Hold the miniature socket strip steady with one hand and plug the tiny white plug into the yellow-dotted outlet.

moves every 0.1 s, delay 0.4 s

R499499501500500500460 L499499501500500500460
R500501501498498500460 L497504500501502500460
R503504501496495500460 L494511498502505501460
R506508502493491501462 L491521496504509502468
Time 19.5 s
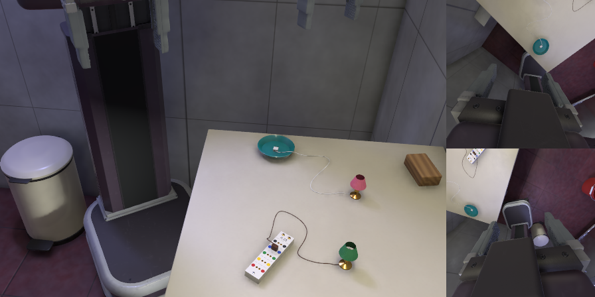C537 R468564386500600501411500455094e434464431 L548572443501600500411500455094e517464479

R509511503490488501500 L488530495506513502500
R510512502489486500500 L486535494506516502500
R510513503490484500500 L485535494506516502500
R510513503490484500500 L485535494507515502500
R510513503491484499500 L485535494507516501500
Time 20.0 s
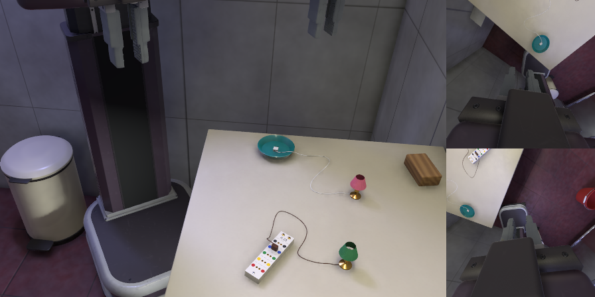C537 R470568387499600491417494445023e436465433 L544581441498600506406501467023e519470472

R511513503492483497500 L485535493506516500500
R511513503493482497500 L485535493506516500500
R511513502494483496500 L486535494507515500500
R511514502495483495500 L485535494507515499500
R511514503496483494500 L486534494506515499500
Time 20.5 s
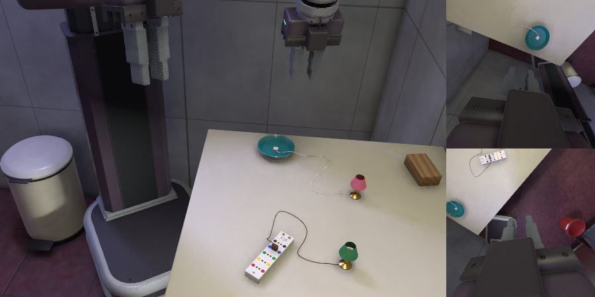C537 R477576388506596474437484424023e441466435 L537602437500598520400500497023e519486457

R510514503498483493500 L488535495505514499500
R508512503499485493500 L492529497503509499500
R506509502499489494500 L496520499
R504505502500493496500 L498511500
R501501502500497498500
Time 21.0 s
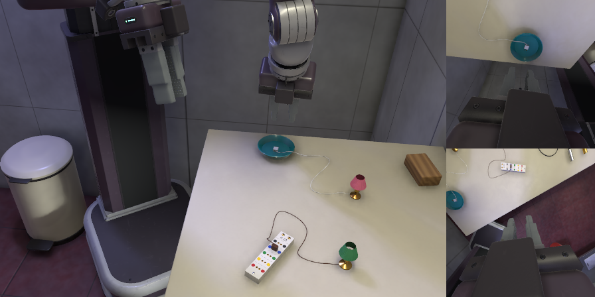C537 R483584389525593471463482409023e443470432 L530621433508594532403499524023e514506444

L500500501
hold
hold
hold
hold
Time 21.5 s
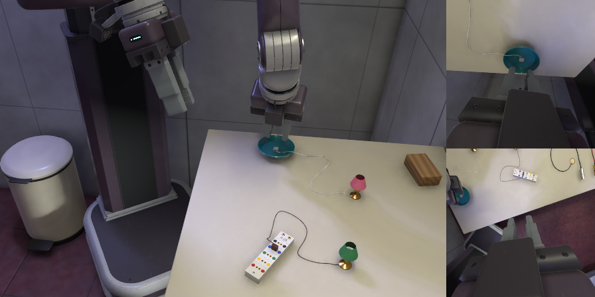C537 R485587389533591474473483405023e443472429 L529627432509594533404500527023e513511442

L499498501
R498499502
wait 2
R500500501
L500500501
L500504501
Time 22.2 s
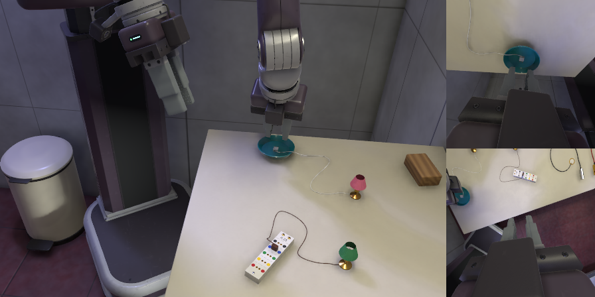C537 R485587390533591475473483405023e443472429 L529627432509594533404500527023e513511442

L500509501
L500512500
L501513500
L500510501501500499500
L500505501
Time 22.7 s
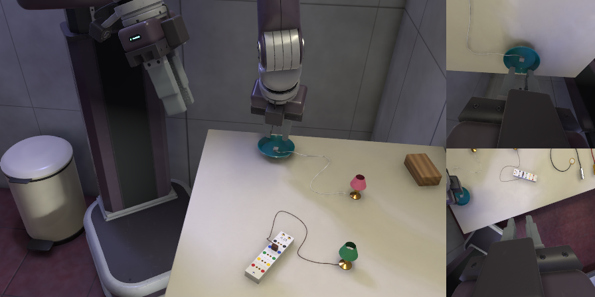C537 R485587390533591475473483405023e443472429 L529629433509594533404500527023e513513442

hold
hold
L499499501
L499499501499499501500
L499498501
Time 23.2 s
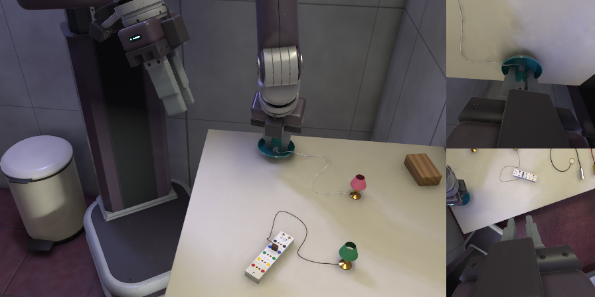C537 R485587390533591474473483405023e443472429 L529634432510594534404500527023e513518441

hold
L499499501
hold
hold
L500499500499500500477
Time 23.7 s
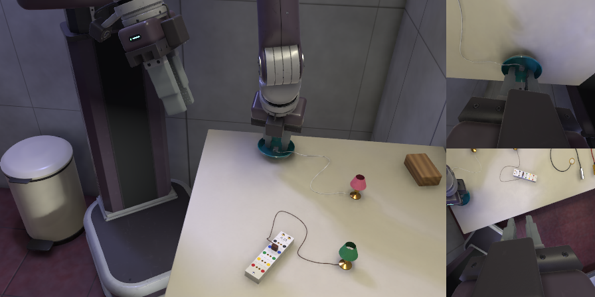C537 R485587390533591474473483405023e443472429 L529634433509594533404500526023e514517441

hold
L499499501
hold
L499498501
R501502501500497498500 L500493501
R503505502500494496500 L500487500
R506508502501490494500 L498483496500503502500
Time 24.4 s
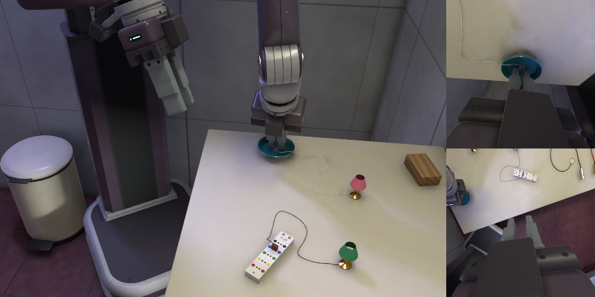C537 R485587390533591474473483405023e443472429 L529634432509594532404500526009e514517442

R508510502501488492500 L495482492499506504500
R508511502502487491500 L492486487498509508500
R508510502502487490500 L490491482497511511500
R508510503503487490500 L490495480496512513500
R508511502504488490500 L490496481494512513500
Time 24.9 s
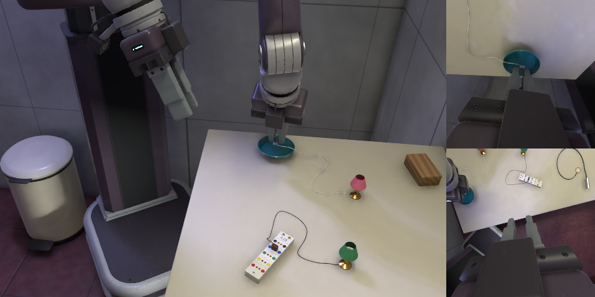C537 R488590390544588481485486402023e443476424 L528627431507595531405497531009e513511442

R508510502504489489500 L490495481492511513500
R507509502504489489500 L490495481491510512500
R507509502504488489500 L491495481490510512500
R507510502504488489500 L491495482489509512500
R508510502504489488500 L491495483488509511500
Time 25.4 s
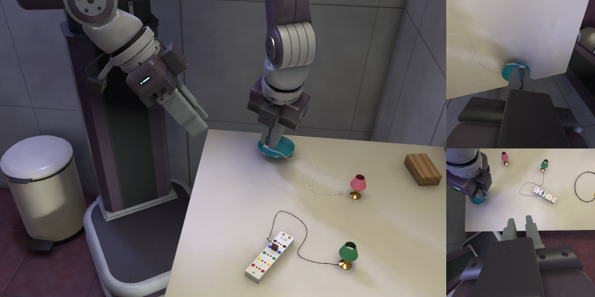C537 R493596391562579498506493400023e442486414 L523624420492597523416481552009e514510442

R508509502505490488500 L491495483487509510500
R507509502505490489500 L491495484486508509500
R507509502505490489500 L492496485485508508500
R507508502505490488500 L493496485485508508500
R507508502505490489500 L493496485485509507500
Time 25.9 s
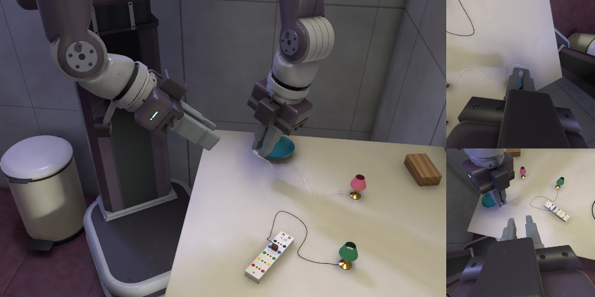C537 R497602392575564519526498403023e440501405 L518622410475597506432478570009e517509444

R509509504504492491500 L493496485485509506500
R511509506503495493500 L493496486485509506500
R511507506502497496500 L494496489488507505500
R509504505 L496497492491505504500
R505502503 L497498496495503502500
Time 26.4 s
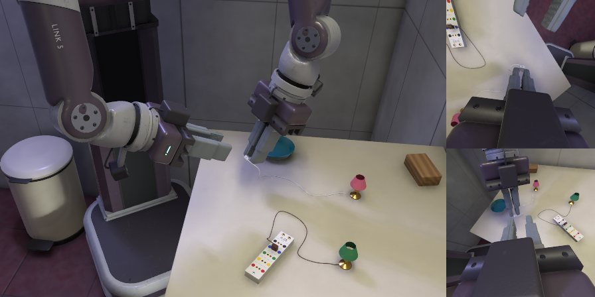C537 R502607393580546538543500410023e440519399 L514620401462591486447491584009e520510446

hold
L499499501
hold
hold
hold
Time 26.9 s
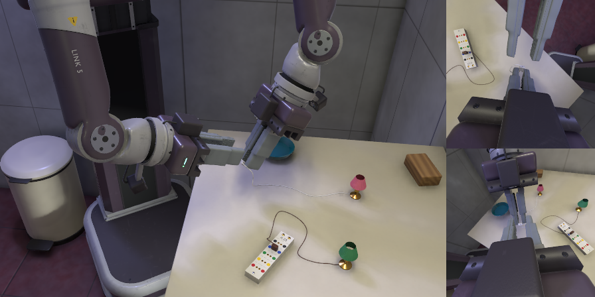C537 R506610395581542542546500411023e442524400 L512619397455587477455500589009e521512446

R500498501
L499499502
hold
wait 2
R502500504
R505501508
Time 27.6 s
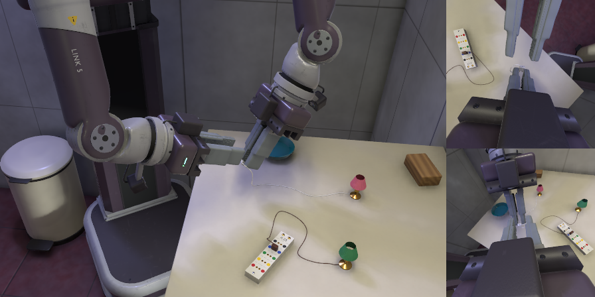C537 R506610394581542541545500411023e442524400 L512619398455587477455500589009e521512447

R508503510499500500500
R509505511
R506506508
R502507503
R499507500
R497506500
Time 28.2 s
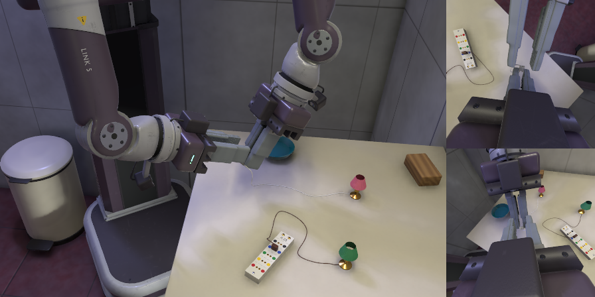C537 R509611398581543541545500411023e445525402 L512619398455587477455500589009e521512447

R497505500
R498503500
R499501500
hold
hold
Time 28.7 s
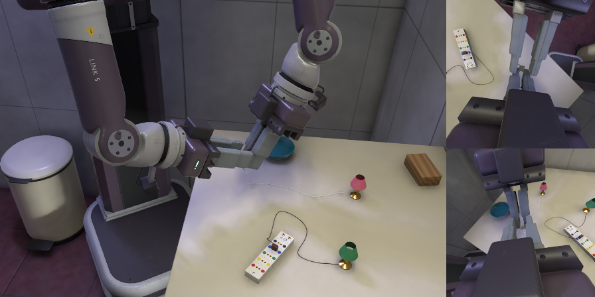C537 R509615398581543541546500411023e446528402 L512619398455587477455500589009e521512447

R499499501500500500477
hold
hold
hold
hold
hold
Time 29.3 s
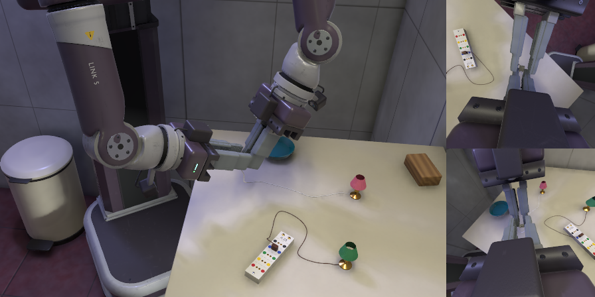C537 R509616398581543541545500411009e445529402 L512619398455587477455500589009e521512447

L500500501500500500522
hold
hold
R500499501
L501496502
L505492504
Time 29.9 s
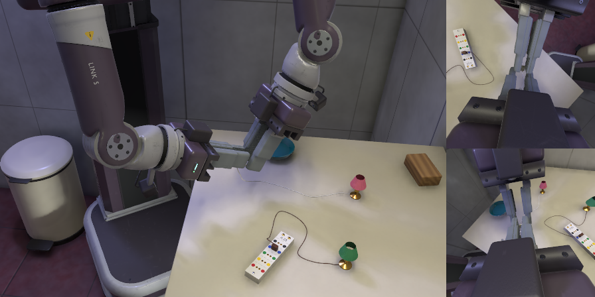C537 R509616398581543541545500411009e445529402 L512619398455587478455500589031e521512447

L509490502500499500500
L514489496500496499500
R499499500499501502500 L515495484501492498500
R498499498497501505500 L513505470502487498500
R497500496496501508500 L511512462502484497500
R495500494494502512500 L511513459501483497500
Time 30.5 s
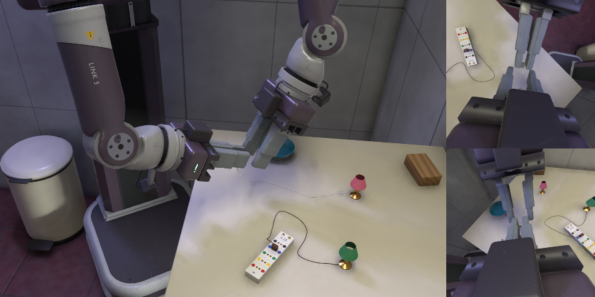C537 R509616398581543541545500411009e445529402 L515616398456587477454500589031e523510448

R494500494492502515500 L510513459501483497500
R495499494492502516500 L510513459502483497500
R495499494493502516500 L508513468501486497500
R495500493493502516500 L503514483
R495500494493502516500 L501510495
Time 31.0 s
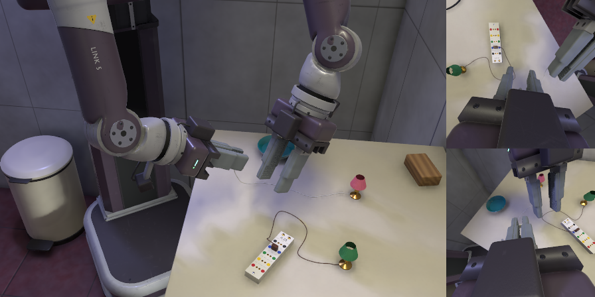C537 R508616396574557535543500410009e447520403 L522620380466589470433499574031e521522442

R495500494492502517500 L500504500
R496499494492502516500
R495500495493503516500 L499500502
R496503496495502512500
R498508497497501506500
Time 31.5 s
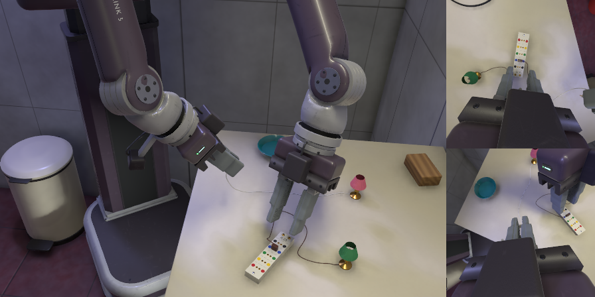C537 R505617392555580524540500408009e452509408 L525626369473591467422500563031e519534440

R499508499 L499499501
R499504500
R499500501
hold
hold
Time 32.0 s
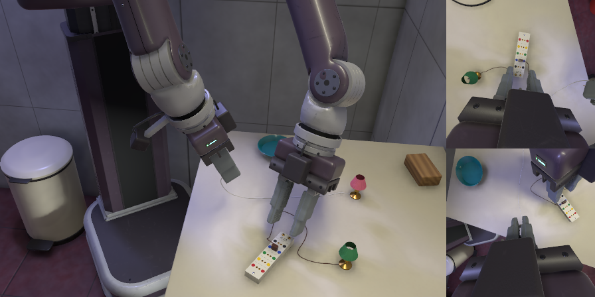C537 R503619389538591514537499407009e455509411 L525627369474591467422500563031e519534440

L501503501500499500500
L502509501
L501512501501499500500
L500512501
L500510501
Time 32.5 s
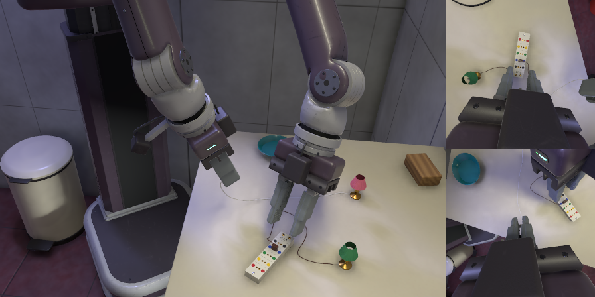C537 R503620389538591514537499407009e455509411 L526627369474591467422500562031e519534440

L500506501
L499502501
hold
hold
hold
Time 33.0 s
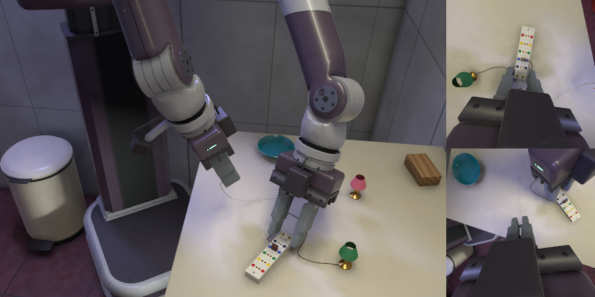C537 R503620389538591514537499407009e455509411 L526634369474591468421499562031e519542441

hold
hold
L499498502
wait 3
L499498501499500500486
hold
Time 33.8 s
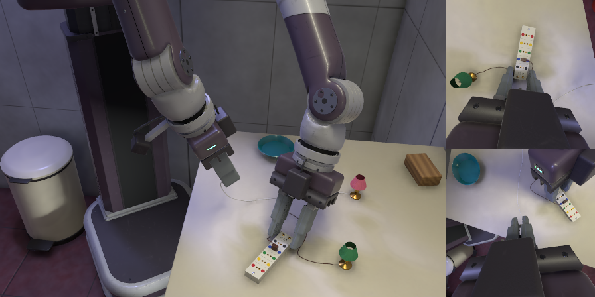C537 R503620389538591514537499407009e455509411 L526634369474591467421499562031e519542441

L499499501500500500500
hold
L499496502
L499491502500500500490
L500487504500502500500
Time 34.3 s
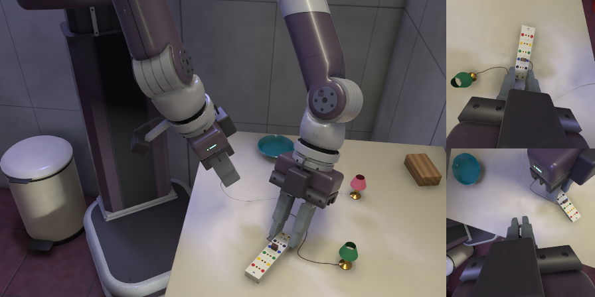C537 R503620389538591514537499407009e455509411 L526634369474591467421500561024e519542441

L500484508500505500500
L499487514500510500500
L499493519500515500500
L499498522500518500500
L499500524500518500500
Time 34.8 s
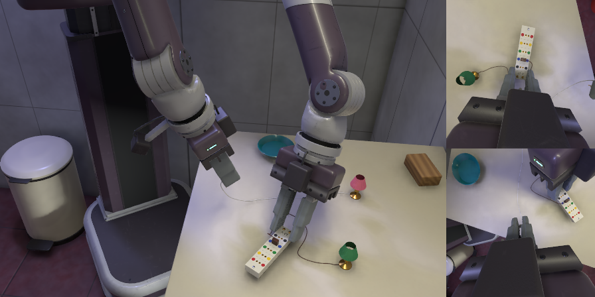C537 R503620389538591514537499407009e455509411 L526629370473591468423500564023e520536440

L499502523500517501500
L499504520500515501500
L499508514500511500500
L499512507
L499512503
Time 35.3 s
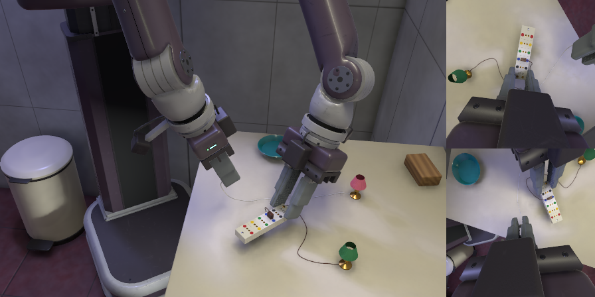C537 R503620389538591514537499407009e455509411 L526628381464590477446500584023e523532442

L499507501
L499503501
hold
hold
hold
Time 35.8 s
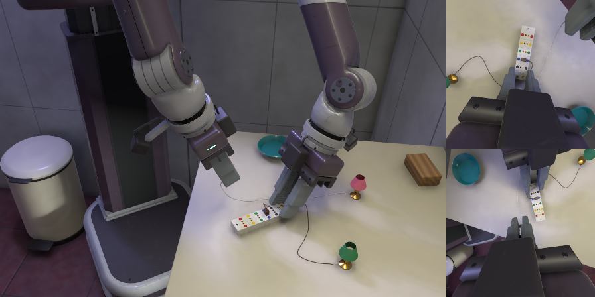C537 R503620389538591514537499407009e455509411 L526634385462590481455500589023e524537443

R503501497500499500500
R508504494500498500500
R513507490500497500500
R516509488500496500500
R517510487500496500500
R516510487499497500500
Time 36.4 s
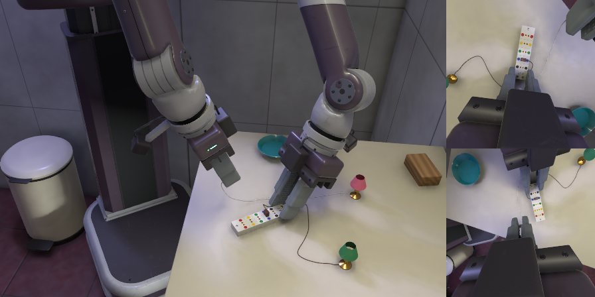C537 R504620388538591515538499408009e456512411 L526634385462590481455500589023e524537443

R512510490499498499500
R506510495
R502509498
R500507500500500500500
R499504501
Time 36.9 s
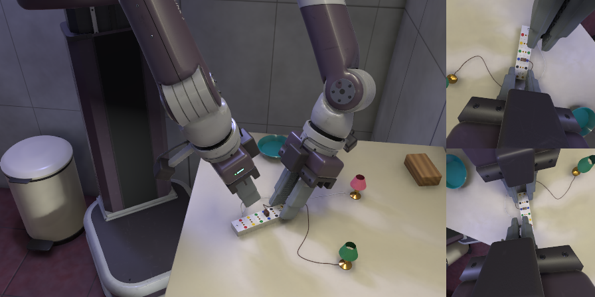C537 R513626381536592518544500410009e458527410 L526634385462590481455500589023e524537443

hold
hold
hold
hold
R499500501
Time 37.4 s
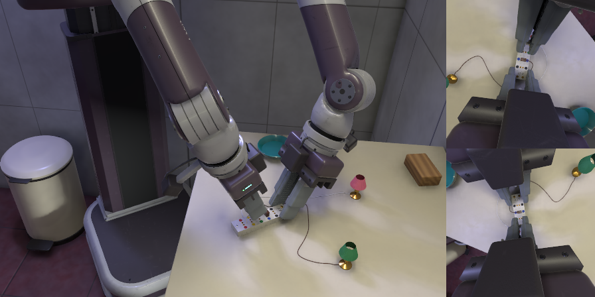C537 R514630380536592518545500411009e458532410 L526634385462590481455500589023e524537443

R499501501
R499501501
R499501501
R499501501
R499501501
R499501501
hold
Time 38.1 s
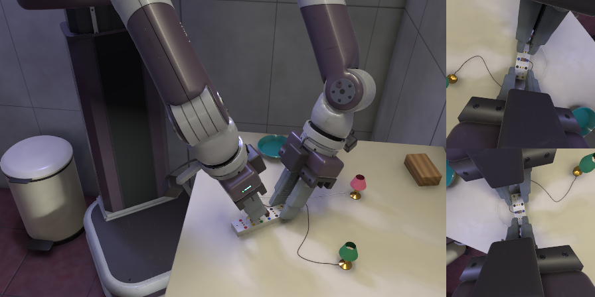C537 R514631380536592518545500411009e458533410 L526634385462590481455500589023e524537443

hold
R499501501
R499502501
R499503501
R499504501
R499505501
R499505501
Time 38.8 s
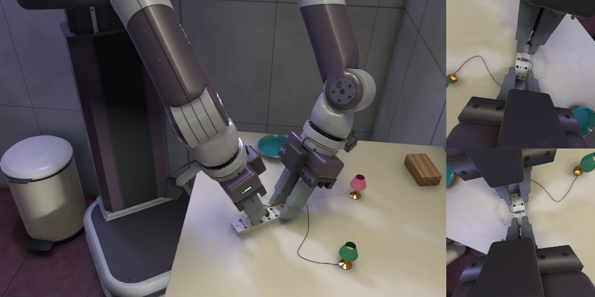C537 R514631380536591518545500411009e458533410 L526634385462591481455500589023e524537443

R499505501
R499504501
hold
hold
R499503501
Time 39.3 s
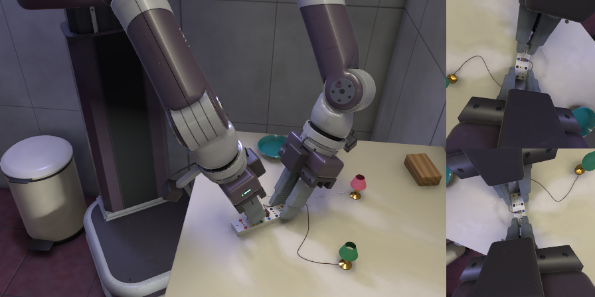C537 R514633380536591518545500411009e457535410 L526634385462591481455500589023e524537443

R499501501
R499500501
R499498501
hold
hold
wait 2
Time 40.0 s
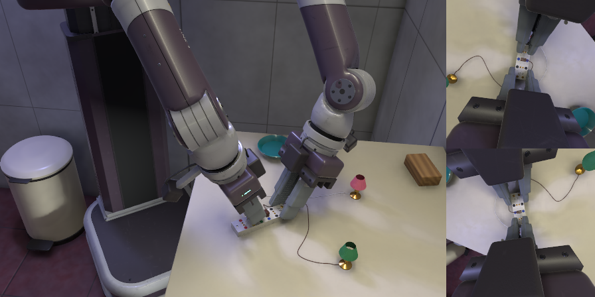C537 R514633380536591518545500411009e457534410 L526634385462590481455500589023e524537443

hold
hold
R498498501
hold
hold
R499498500500499500513
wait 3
